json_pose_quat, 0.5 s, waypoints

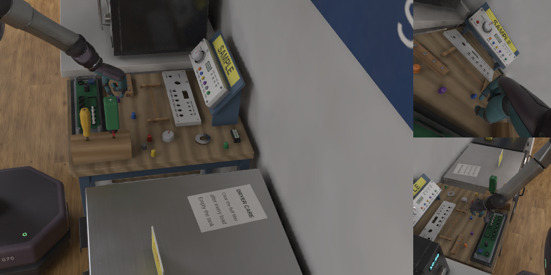R 503 -209 92, 5 -19 -98, 100 -6 6, 6, tips 15 32 124, 15 62 125, 7 44 74, -10 40 66, -21 39 59. Base. Camera 345 -1742 1209, 24 72 -65, 96 -27 5
{"arm": {"position": [0.503, -0.209, 0.092], "rotation": [0.086, 0.727, 0.679, -0.050], "gripper": 0.006, "thumb": [0.015, 0.032, 0.124], "index": [0.015, 0.062, 0.125], "middle": [0.007, 0.044, 0.074], "ring": [-0.010, 0.040, 0.066], "little": [-0.021, 0.039, 0.059]}, "base": [0.000, 0.000, 0.000]}

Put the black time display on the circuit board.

{"arm": {"position": [0.525, -0.210, 0.094], "rotation": [0.088, 0.728, 0.679, -0.046], "middle": [0.007, 0.044, 0.073], "little": [-0.021, 0.040, 0.059]}}
